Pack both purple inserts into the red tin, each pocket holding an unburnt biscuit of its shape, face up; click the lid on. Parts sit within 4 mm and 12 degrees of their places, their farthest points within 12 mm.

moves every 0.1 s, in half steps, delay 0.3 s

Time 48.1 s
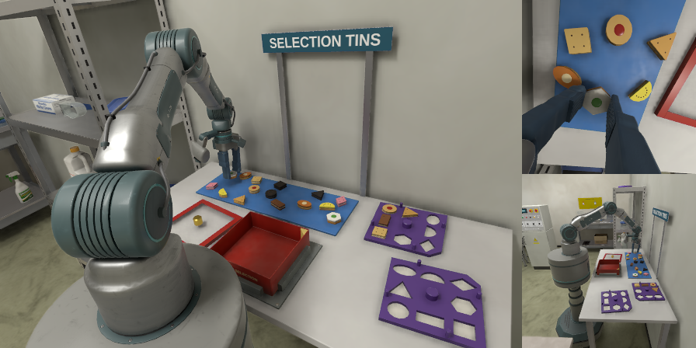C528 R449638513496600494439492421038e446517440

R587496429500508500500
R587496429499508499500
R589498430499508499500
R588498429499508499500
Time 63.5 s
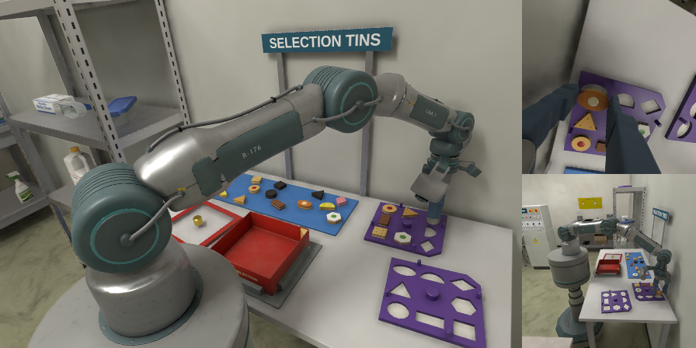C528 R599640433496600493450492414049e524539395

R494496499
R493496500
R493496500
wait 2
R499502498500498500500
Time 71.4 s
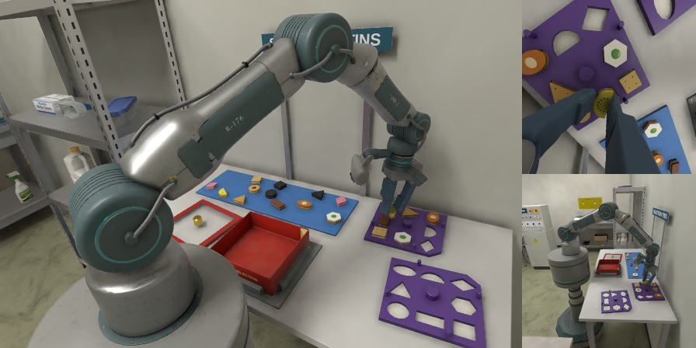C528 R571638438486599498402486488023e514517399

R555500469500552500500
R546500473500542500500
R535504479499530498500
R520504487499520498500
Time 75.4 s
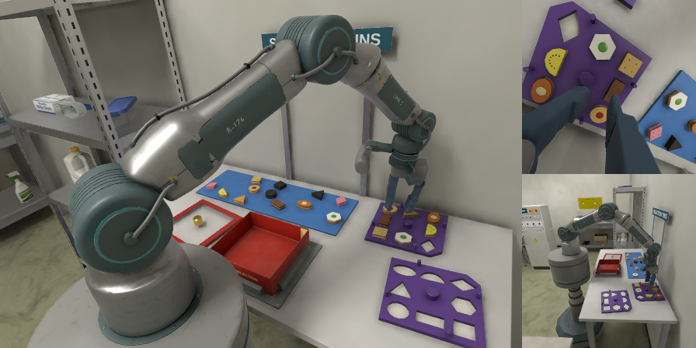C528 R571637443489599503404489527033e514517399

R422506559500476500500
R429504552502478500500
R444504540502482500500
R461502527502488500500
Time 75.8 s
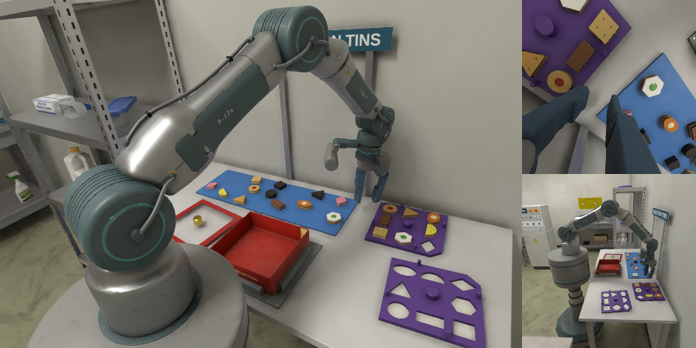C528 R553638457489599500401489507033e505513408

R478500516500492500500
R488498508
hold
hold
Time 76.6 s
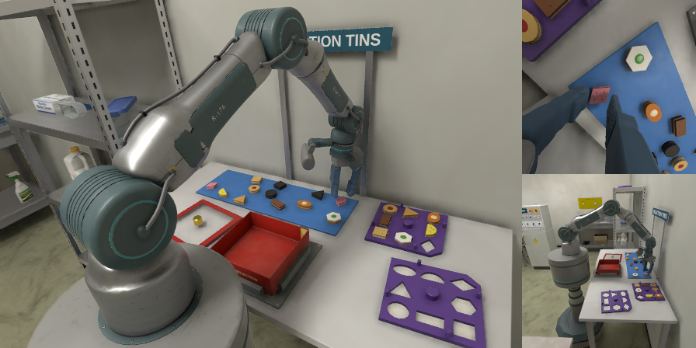C528 R540640468490599499401490491033e498513415

R496522498502498500500
R498520498
R498512498500500500500
R498506498
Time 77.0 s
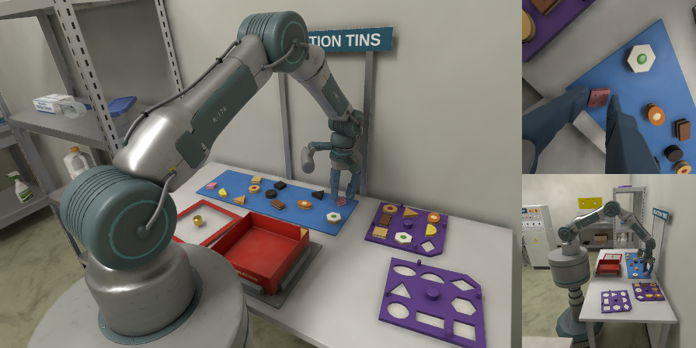C528 R540642468490599499401489491033e498515416

hold
hold
R498496500500500500492
hold
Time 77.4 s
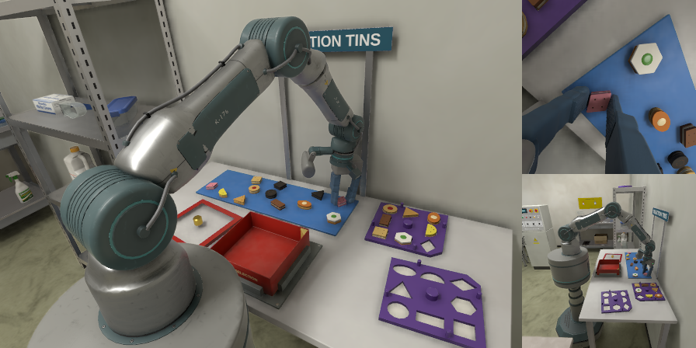C528 R540646468489599499401489491033e499517416

hold
hold
hold
R498490498
R498478496
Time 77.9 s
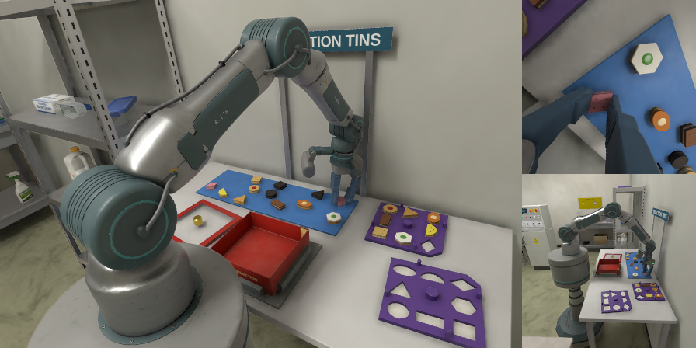C528 R540646468489599499401489491028e499517416

R502466492
R509460484
R526466465
R543478444
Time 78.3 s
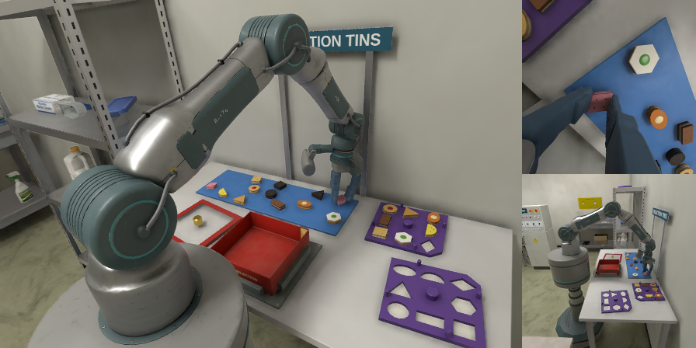C528 R540644468489599499401489491028e499516416

R554490429
R558496423
R560498421
R560496421
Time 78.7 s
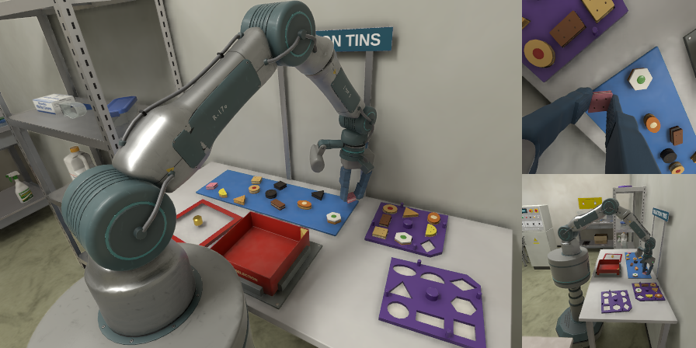C528 R545638460489599499401489491028e501511411

R560496421
R560496421
R560498419
R560498421
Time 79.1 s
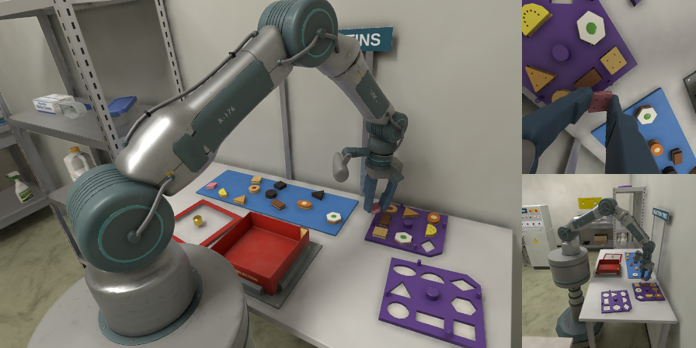C528 R560638441489599500401489491028e508511401

R558498425
R551498430500502498500
R543500442
R530504455
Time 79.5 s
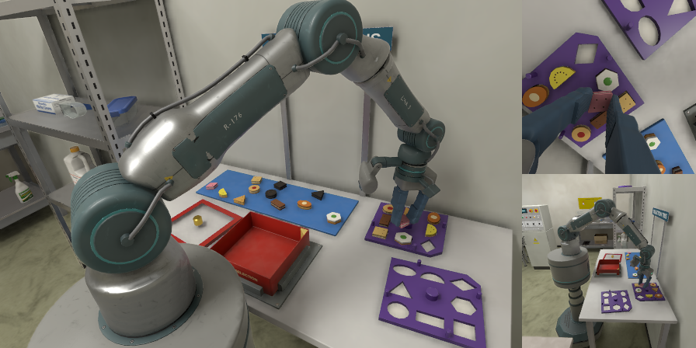C528 R574638424489599500401489491028e516512392

R519506473
R509506486
R502504494
hold
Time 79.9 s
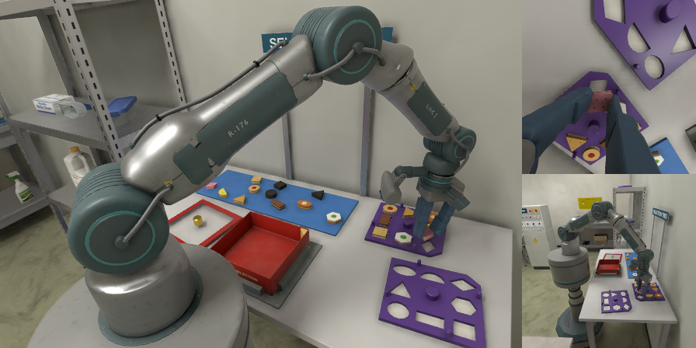C528 R582639413489599500401489492028e521515384

R498498498
hold
hold
R498502498
R500510498
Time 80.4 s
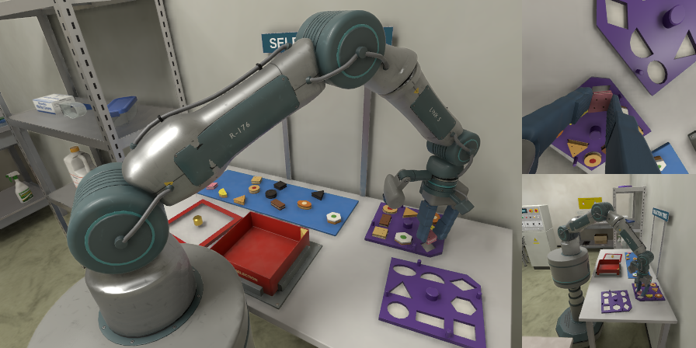C528 R583640412489599500401489492028e522516384

R500516498
R498518500
R498516500
R498512500
R498506498
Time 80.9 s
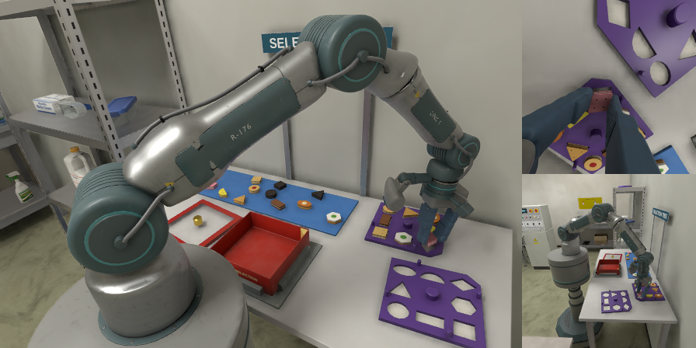C528 R584643412489599500401489492028e523518384

R496502498
hold
hold
hold
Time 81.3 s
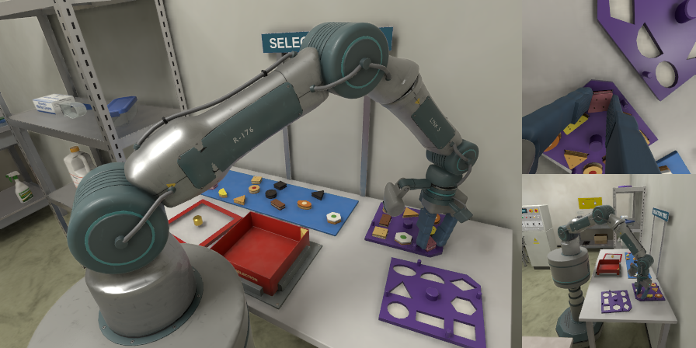C528 R584646412489599500401489492028e523520384

R498494500
R498490498
R498486498
R498484498
R498486500
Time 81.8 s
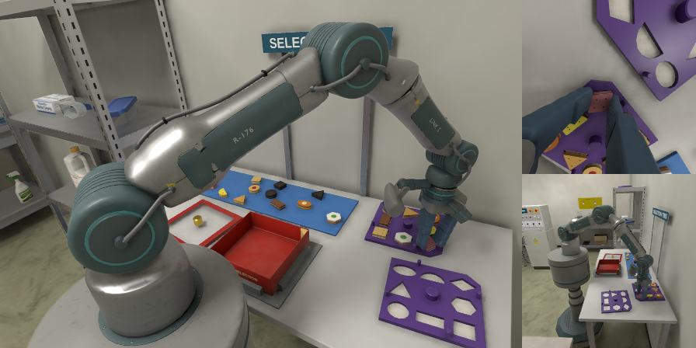C528 R584646412489599500401489492028e523520384

R498490500
hold
hold
hold
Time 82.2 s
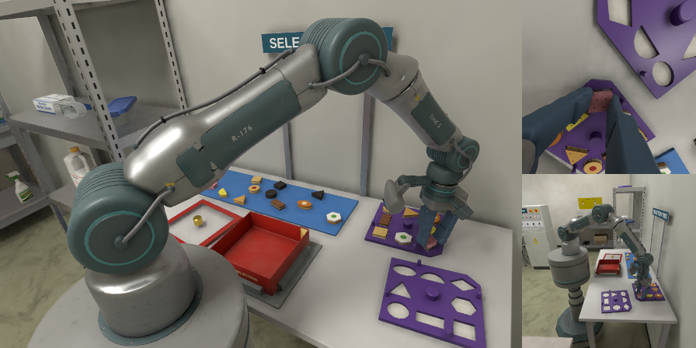C528 R584644412490599500401490492028e523518384

hold
R496500498
R496504498
R498508500
R498506500
R498504500
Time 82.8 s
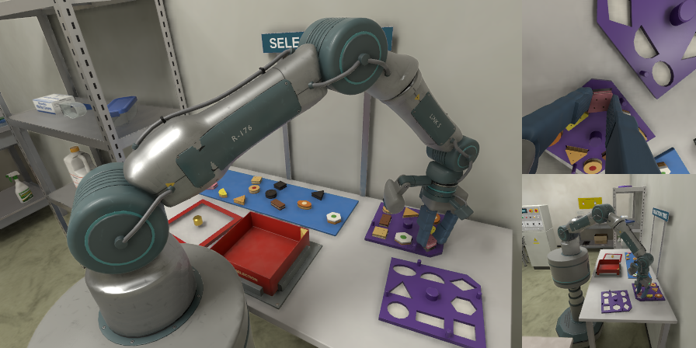C528 R584644412489599500401489492028e523518384

R496502498
hold
hold
hold
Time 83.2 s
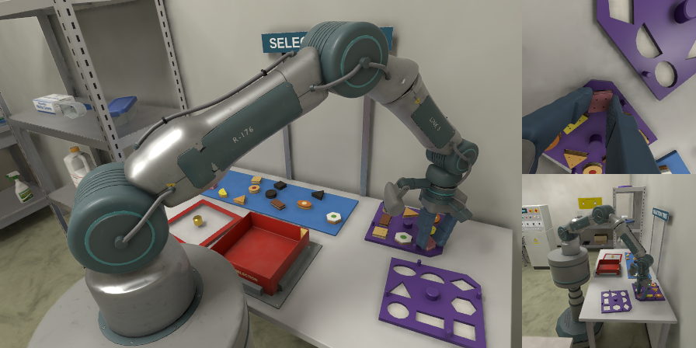C528 R584646412489599500401489492028e523520384

R498494500
R498490500
R498484500
R498482498
R498486498
R498492498
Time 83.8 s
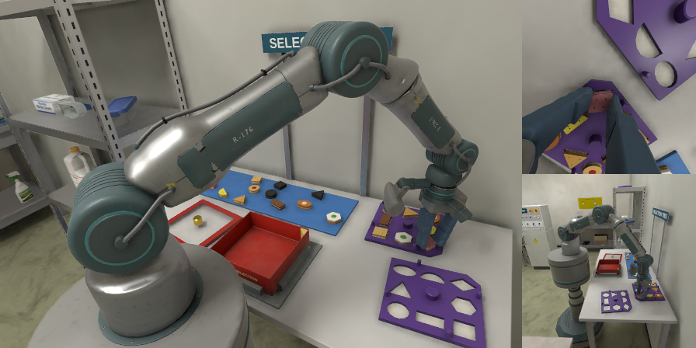C528 R584645412489599500401490492028e523519384

hold
hold
R498498500
R498502500
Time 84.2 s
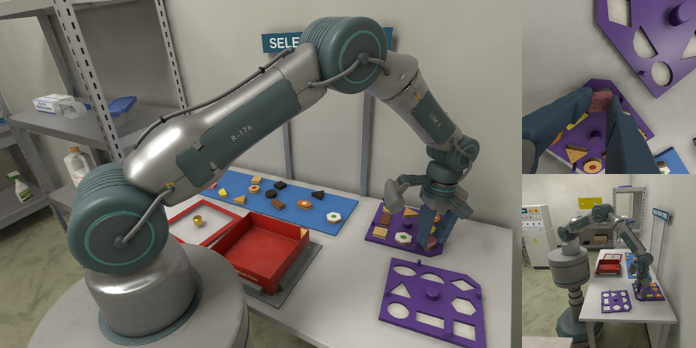C528 R584643412489599500401490492028e523518384

R496506500
R496506498
R496506498
R498504498
R498502500
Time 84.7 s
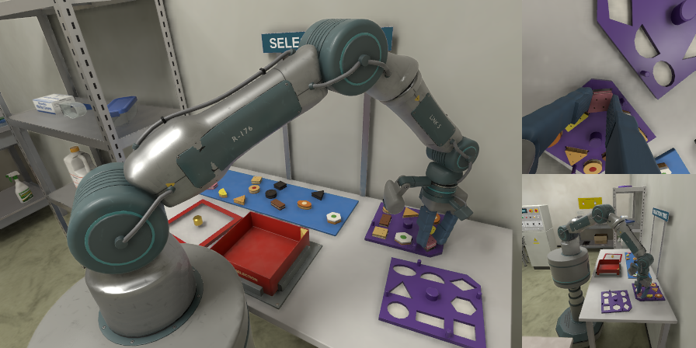C528 R584645412489599500401489492028e523519384

hold
hold
R498498498
hold
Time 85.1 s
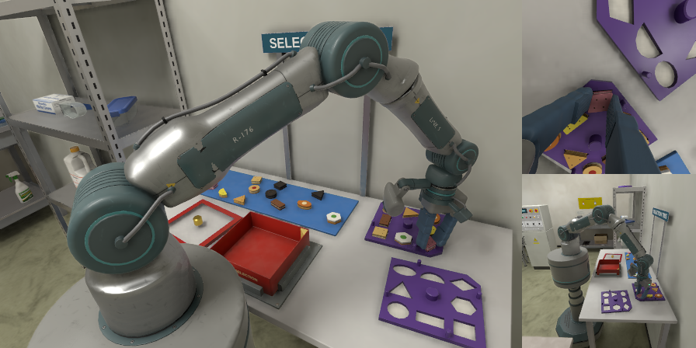C528 R584646412489599500401489492028e523520384

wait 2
R498496500500498500503
hold
R498496500500500500500
R498490498
R498480498
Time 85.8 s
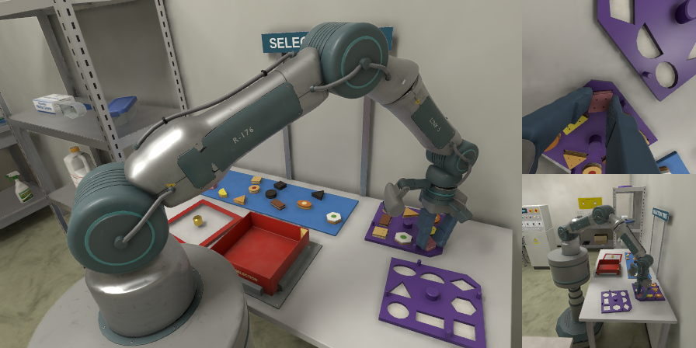C528 R584646412489599500401489491028e523520384

R496466500
R496460504
R493468518500496496500
R488482533500490494500
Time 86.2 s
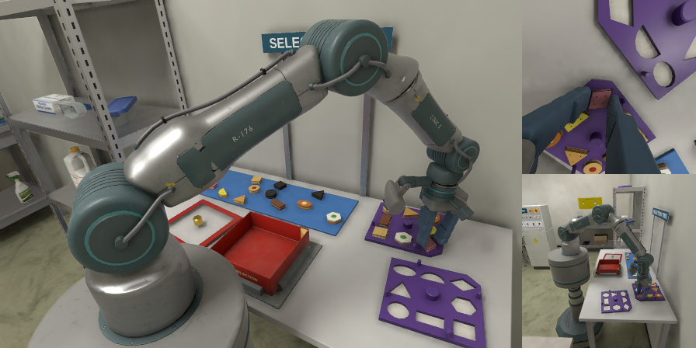C528 R584644412489599500401489491031e523519384

R485490553500486492500
R480496562501484490500
R480500560501484490500
R484500550501486492500
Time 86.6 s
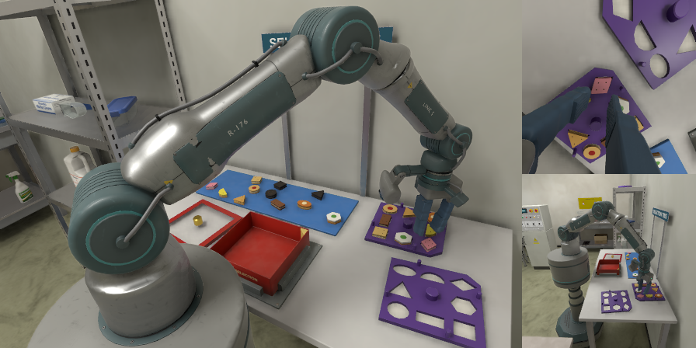C528 R583638417492600499401492486031e520515386

R489500535501490494500
R493500523501494496500
hold
R497498503
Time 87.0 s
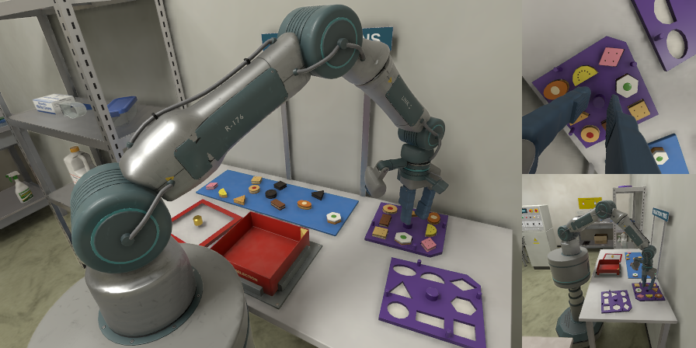C528 R579639429499600499403499476031e516514393

hold
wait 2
R498504499502500501500
R498514499
R499522498
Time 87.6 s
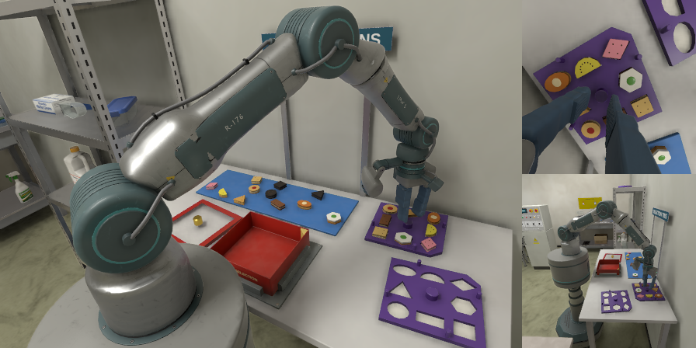C528 R579639432500600499403500474031e515514395

R498522499501500498500
R496518499
R496514499
hold
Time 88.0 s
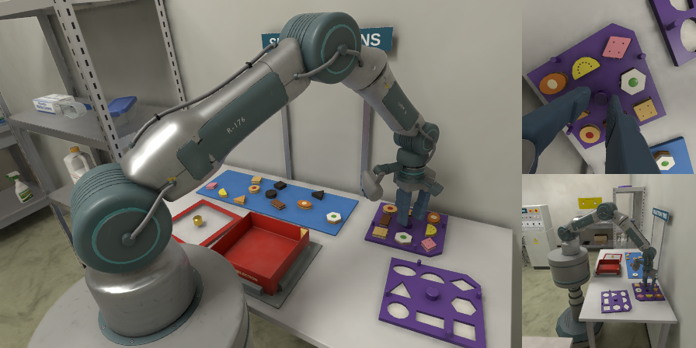C528 R579643432500600500403500474031e516516395

R498500499
R498496499500500500487
hold
hold
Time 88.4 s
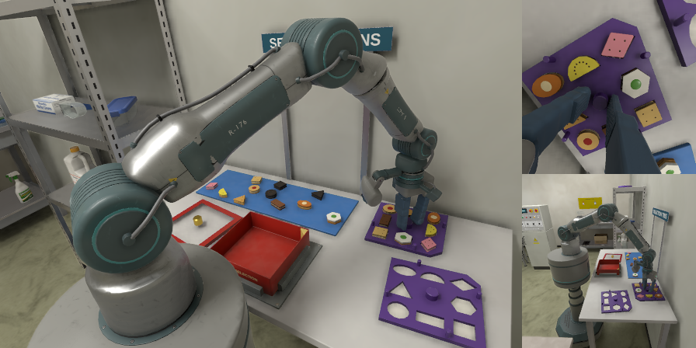C528 R579646432500600500403500474031e517518395

hold
hold
hold
R499488498
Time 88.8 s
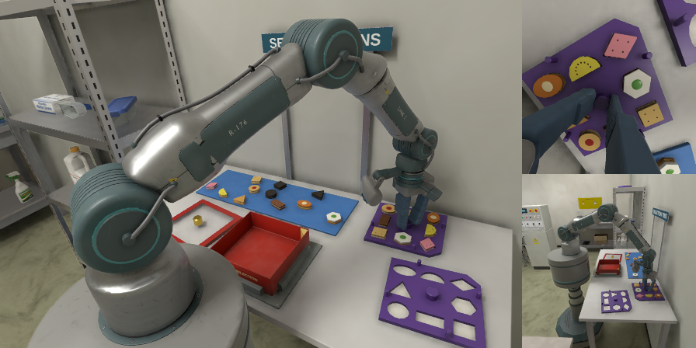C528 R579646432500600500403500474023e517519395

R497476497
R494454498
R488438499500494500500
R468428496500480500500
R445430490500466500500
R426440487500452500500
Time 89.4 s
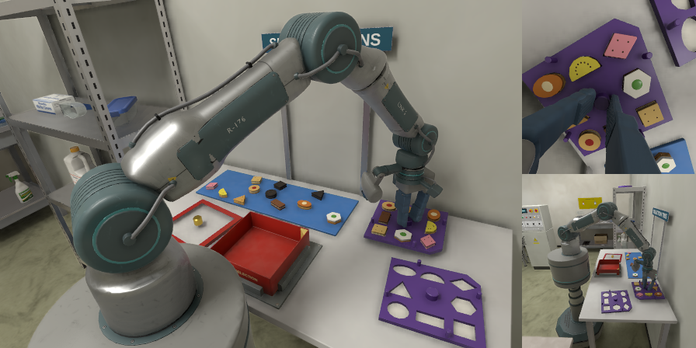C528 R579642432500600500403500474023e516515395

R414454487500446500500
R416474487499446502500
R423488488499452502500
R441498489500462503500
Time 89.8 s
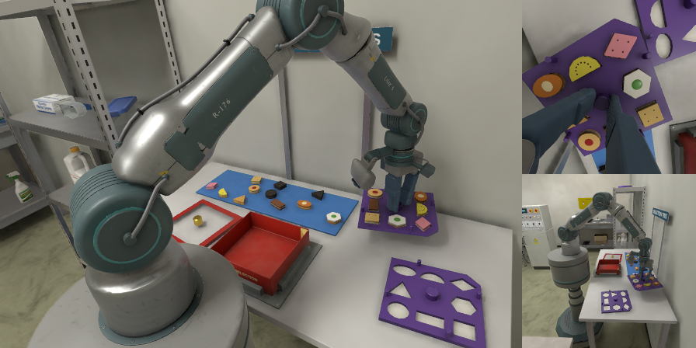C528 R568628430501600501413501452023e507500392

R456502492501474501500
R475500495500484500500
R486500498
hold
